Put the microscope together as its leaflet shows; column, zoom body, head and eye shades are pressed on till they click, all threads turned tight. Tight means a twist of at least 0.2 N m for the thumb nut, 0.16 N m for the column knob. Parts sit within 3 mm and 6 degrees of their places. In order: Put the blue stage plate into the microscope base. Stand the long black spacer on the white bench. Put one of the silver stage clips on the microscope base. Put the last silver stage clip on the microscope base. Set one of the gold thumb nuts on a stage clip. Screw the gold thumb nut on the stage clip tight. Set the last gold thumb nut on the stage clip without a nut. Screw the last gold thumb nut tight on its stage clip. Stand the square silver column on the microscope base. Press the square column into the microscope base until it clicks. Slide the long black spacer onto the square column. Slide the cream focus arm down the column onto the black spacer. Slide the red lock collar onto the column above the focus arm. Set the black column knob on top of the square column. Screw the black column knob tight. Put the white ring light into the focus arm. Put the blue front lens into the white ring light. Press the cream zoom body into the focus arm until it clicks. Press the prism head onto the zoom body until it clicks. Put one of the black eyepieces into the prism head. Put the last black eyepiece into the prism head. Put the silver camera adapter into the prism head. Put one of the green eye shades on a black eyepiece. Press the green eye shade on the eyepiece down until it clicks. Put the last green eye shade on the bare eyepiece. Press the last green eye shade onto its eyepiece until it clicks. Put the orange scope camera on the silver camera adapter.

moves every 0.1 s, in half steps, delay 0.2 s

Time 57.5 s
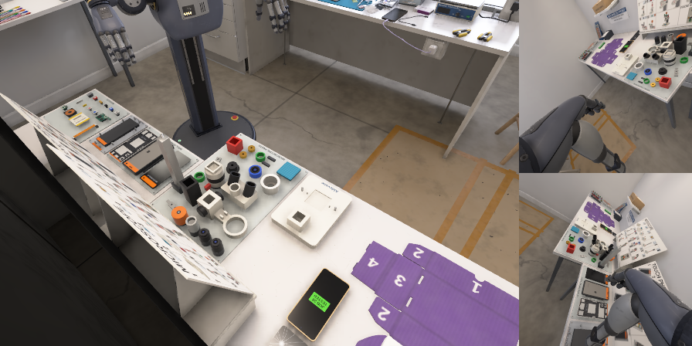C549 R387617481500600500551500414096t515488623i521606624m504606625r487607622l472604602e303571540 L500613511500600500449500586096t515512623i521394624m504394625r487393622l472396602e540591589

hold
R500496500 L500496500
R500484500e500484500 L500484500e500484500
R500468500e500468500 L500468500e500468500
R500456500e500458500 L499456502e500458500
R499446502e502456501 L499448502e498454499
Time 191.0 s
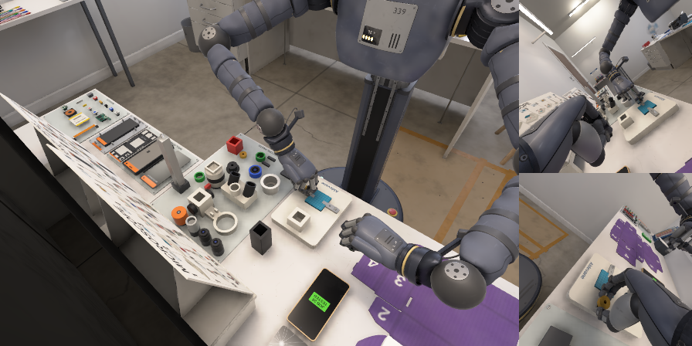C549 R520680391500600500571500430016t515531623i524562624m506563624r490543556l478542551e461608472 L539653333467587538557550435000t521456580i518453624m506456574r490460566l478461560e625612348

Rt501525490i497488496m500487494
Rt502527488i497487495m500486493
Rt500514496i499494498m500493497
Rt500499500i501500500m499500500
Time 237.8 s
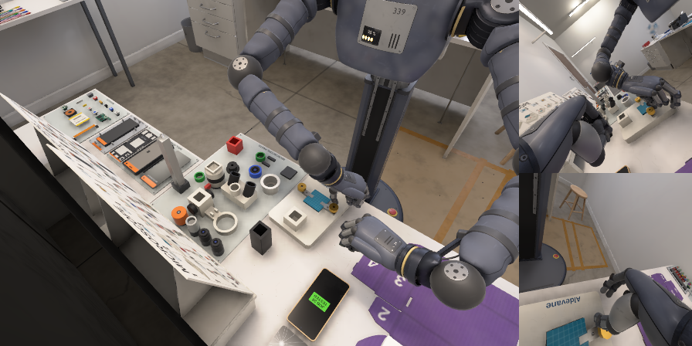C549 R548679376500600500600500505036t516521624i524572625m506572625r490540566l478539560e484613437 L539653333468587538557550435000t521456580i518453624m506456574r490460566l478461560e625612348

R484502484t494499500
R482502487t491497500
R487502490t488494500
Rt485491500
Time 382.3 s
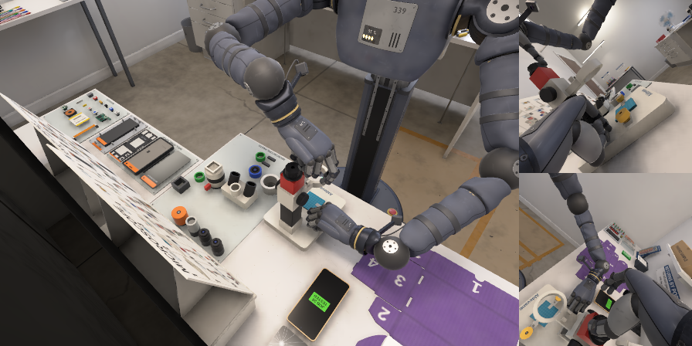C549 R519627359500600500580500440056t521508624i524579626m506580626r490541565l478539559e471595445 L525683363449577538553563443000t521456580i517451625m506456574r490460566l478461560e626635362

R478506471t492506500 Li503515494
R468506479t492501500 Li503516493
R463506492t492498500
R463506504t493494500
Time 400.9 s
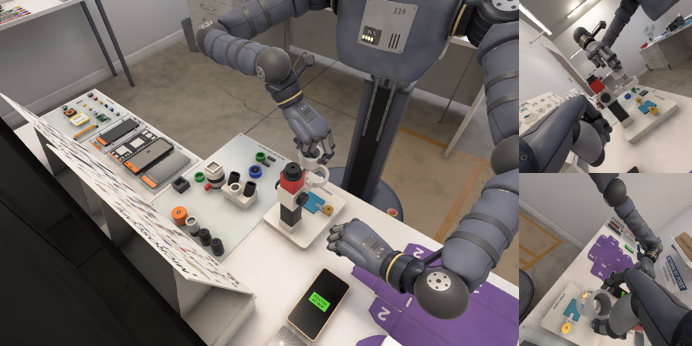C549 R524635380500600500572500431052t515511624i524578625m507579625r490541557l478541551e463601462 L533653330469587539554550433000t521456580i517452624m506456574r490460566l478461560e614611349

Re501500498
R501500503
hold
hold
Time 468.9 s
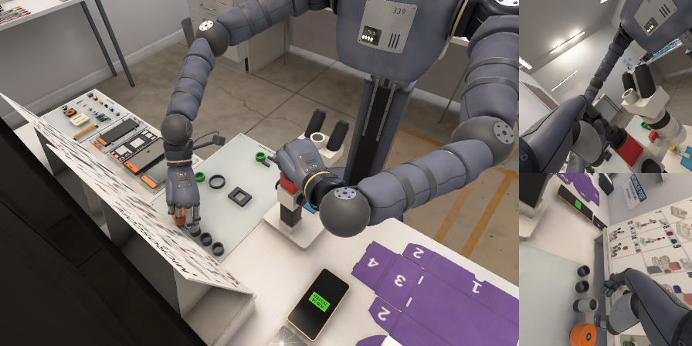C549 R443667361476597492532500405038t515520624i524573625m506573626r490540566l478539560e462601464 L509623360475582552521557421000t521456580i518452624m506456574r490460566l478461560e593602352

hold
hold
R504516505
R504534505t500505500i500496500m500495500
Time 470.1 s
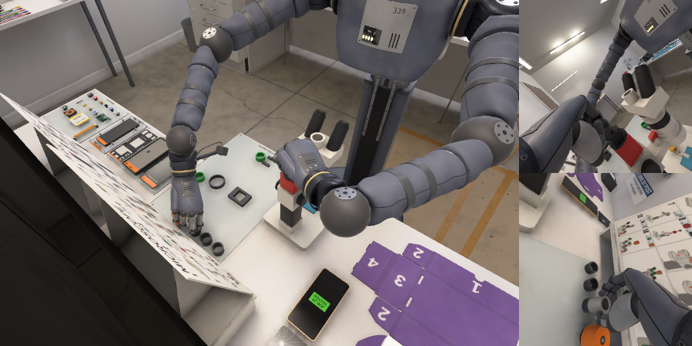C549 R443676361476597492532500405026t514523625i524564626m506565625r490540566l478539560e464605462 L509623360475582552521557421000t521456580i518452624m506456574r490460566l478461560e593602352

Rt502514497i499495498m500492498r500500497l501500497
Rt501514497i499494498
Rt501510498i499495499m499494498r500500497l501501497
Rr500500497l501501497
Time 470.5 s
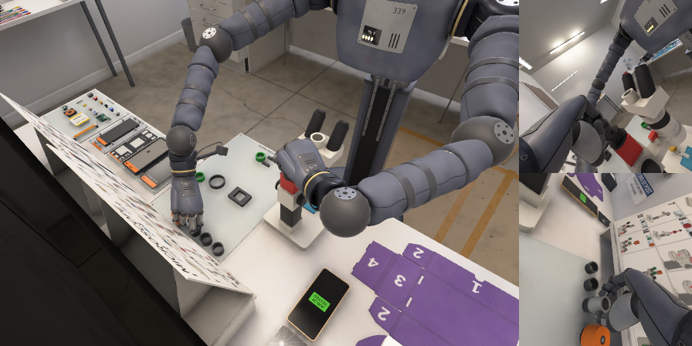C549 R443676361476597492532500405024t515525624i524564625m507563626r490540564l479539558e464605462 L509623360475582552521557421000t521456580i518452624m506456574r490460566l478461560e593602352

R503494502
R503474502r500500497l500500498
R503446502t500510498i500495498r500501497l500500498
R502422504
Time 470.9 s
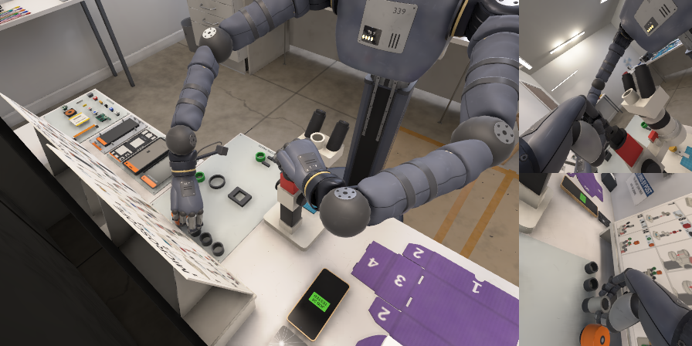C549 R443675361476597492532500405024t515525624i523564626m506563626r490540561l479540555e464605462 L509623360475582552521557421000t521456580i518452624m506456574r490460566l478461560e593602352

R504408505t500511497r500501498l500501498
R513400505t500513497i499494498m500494497r500501498e488452500
R523396504t500514496m500493497e490448501
R535400507r500501499l500501499e492452502
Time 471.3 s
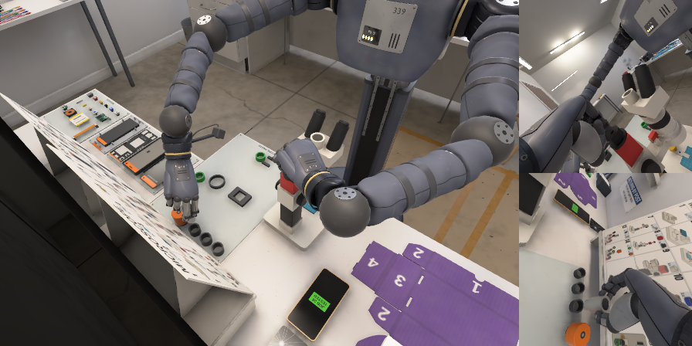C549 R443658361475597492532500405023t515525624i524564625m506563626r490541558l478540552e460598465 L509623360475582552521557421000t521456580i518452624m506456574r490460566l478461560e593602352

R550406510500502500500r500501499e494456503
R561414515i499493498
R573420515r499501499
R581430515500502500500
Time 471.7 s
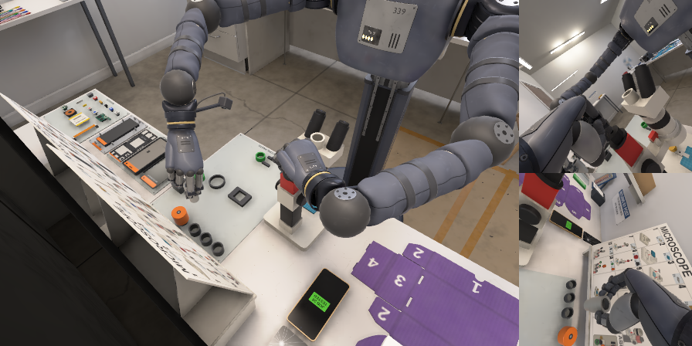C549 R452638363475597492531500405023t515525624i524563625m506563625r490542556l478541551e457586469 L509623360475582552521557421000t521456580i518452624m506456574r490460566l478461560e593602352

R586436515
R589440517
R591442518e505470484
R591444518500502500500e507468481
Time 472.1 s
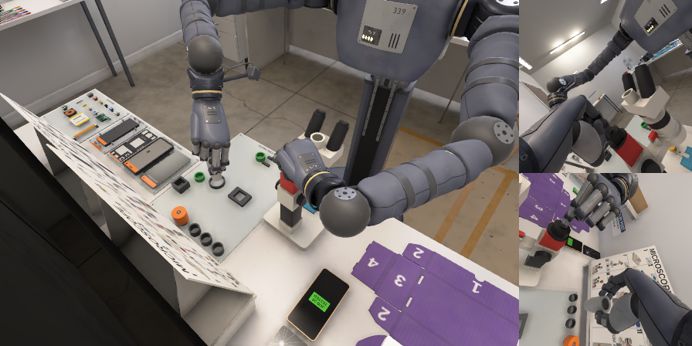C549 R468623366475596492530500405023t514525624i524563625m506563625r489542556l478542551e456579472 L509623360475582552521557421000t521456580i518452624m506456574r490460566l478461560e593602352

R591444518e509464477
R592446517
R592444517501502498500
R592444517
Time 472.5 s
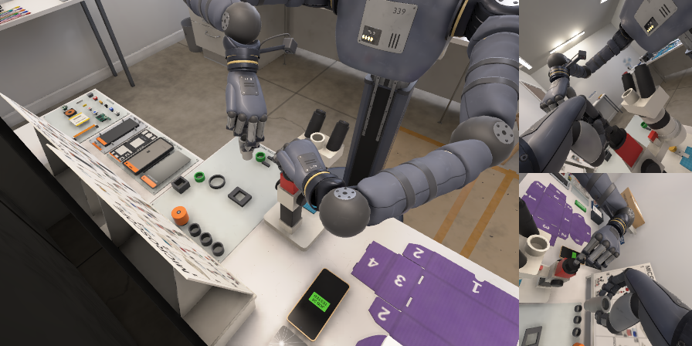C549 R487610370474596492529500404023t514525624i524563625m506563625r489542556l478542551e457571470 L509623360475582552521557421000t521456580i518452624m506456574r490460566l478461560e593602352

R592444517
R594450518500500500500
R596462519
R591490518e526476455
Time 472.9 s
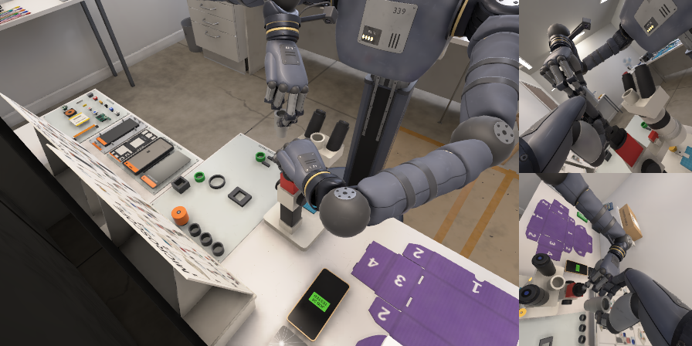C549 R506599373475597492528500404023t514525624i524563625m506563625r489542556l478542551e461563464 L509623360475582552521557421000t521456580i518452624m506456574r490460566l478461560e593602352

R580520514500502500500e522490458
R550544510e511512469
R520548505e500524484
R502534504t500509498i499496499m500494498r500501500
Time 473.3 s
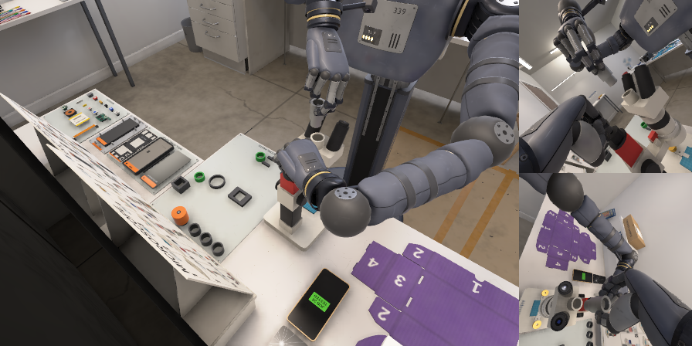C549 R524598377474596492527500404023t514525624i524563625m506563625r489542556l478542551e466557456 L509623360475582552521557421000t521456580i518452624m506456574r490460566l478461560e593602352

hold
R501502503
hold
hold
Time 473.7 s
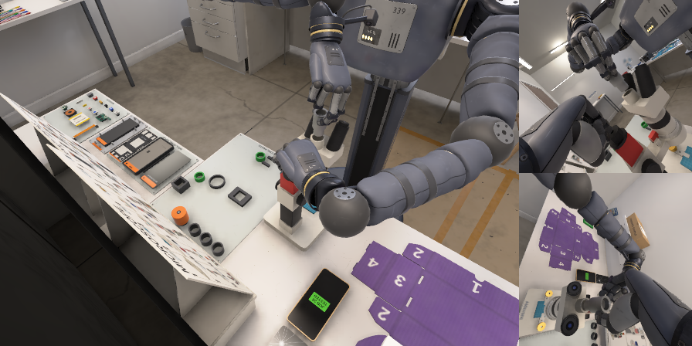C549 R524604377475596492527500404023t514525624i523564625m506563625r490543556l478542551e466560454 L509623360475582552521557421000t521456580i518452624m506456574r490460566l478461560e593602352

hold
hold
hold
hold
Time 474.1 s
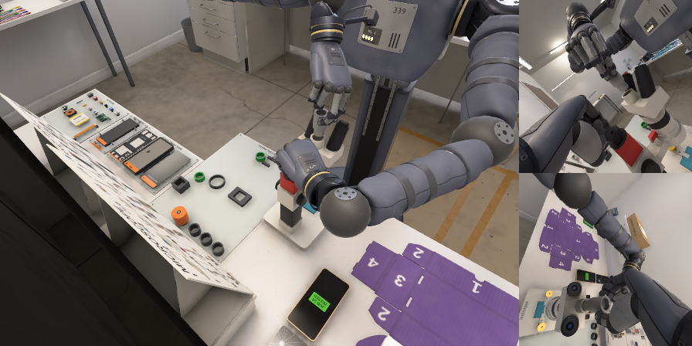C549 R524604377475596493527500404023t514525624i523564625m506563625r490543556l478542551e466560454 L509623360475582552521557421000t521456580i518452624m506456574r490460566l478461560e593602352

R502502501
hold
R501502503
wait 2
R503506502499500502500
R502512501
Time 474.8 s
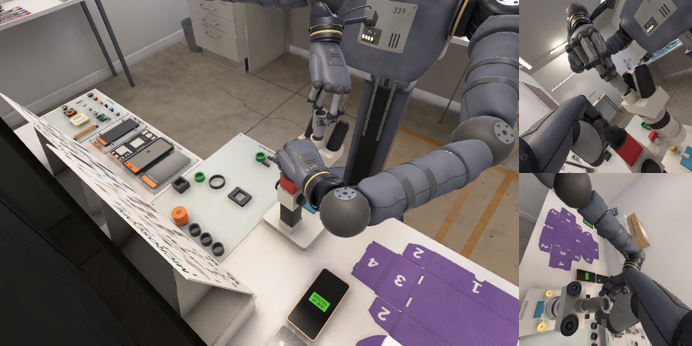C549 R524604377475596493527500404023t514525624i523564625m506563625r490543556l478542551e466560454 L509623360475582552521557421000t521456580i518452624m506456574r490460566l478461560e593602352

R502514501497500501500
R501514503
R501514503
R502512504
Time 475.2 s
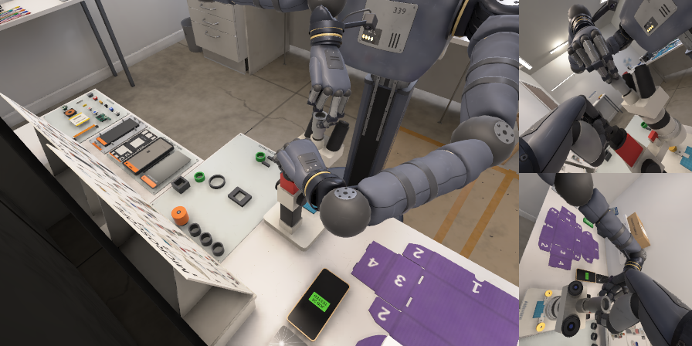C549 R524606377474596492527499404023t514525624i523564625m506563625r490543556l478542551e466561454 L509623360475582552521557421000t521456580i518452624m506456574r490460566l478461560e593602352

R503508502
hold
hold
hold
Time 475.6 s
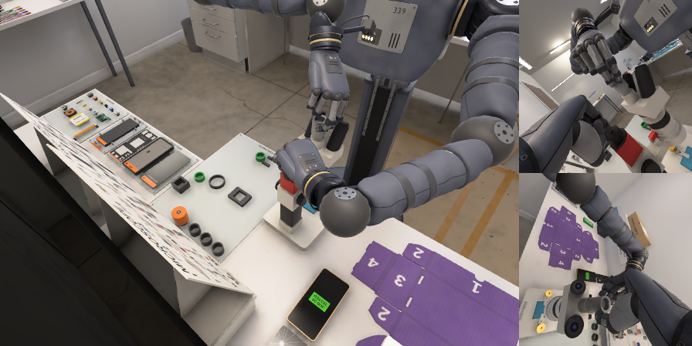C549 R524608377474596491527498404023t514525624i523564625m506563625r490543556l478542551e465562454 L509623360475582552521557421000t521456580i518452624m506456574r490460566l478461560e593602352

hold
R501512503
R502520504t499507499i500497499m500495498
R502518504t500502500i500499500m500498500
Rt500499500i500501500m500501500
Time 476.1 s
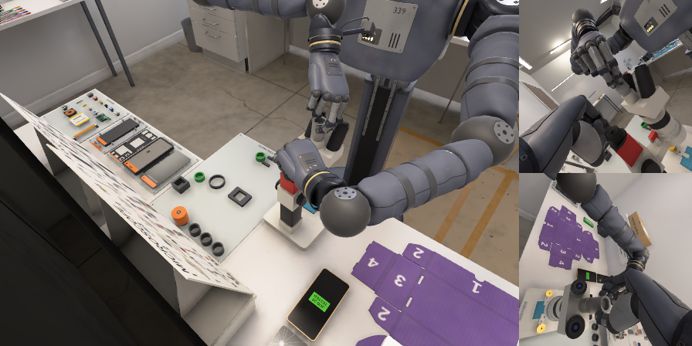C549 R524610377474596491527498404024t514525624i523564625m506563625r490543556l478542551e465563454 L509623360475582552521557421000t521456580i518452624m506456574r490460566l478461560e593602352

Rt500498500i500503500m500502500
Rt500497500i500504500m500503500
Rt500496500i500504500m500504500
Rt501498500i500505500m500509499r500498503l501498502
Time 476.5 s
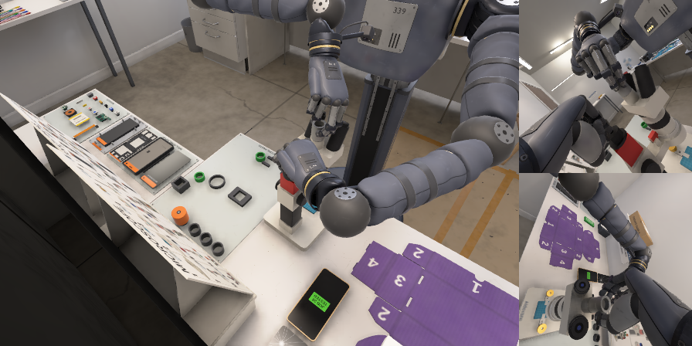C549 R524611377474596491527498404028t514523624i524566625m506565626r490543556l478542551e465564453 L509623360475582552521557421000t521456580i518452624m506456574r490460566l478461560e593602352

R502500501t501500500i500504500m500506499r500499503l501498505
Rr500498506l500499504
Rl500499503
Rl500500502
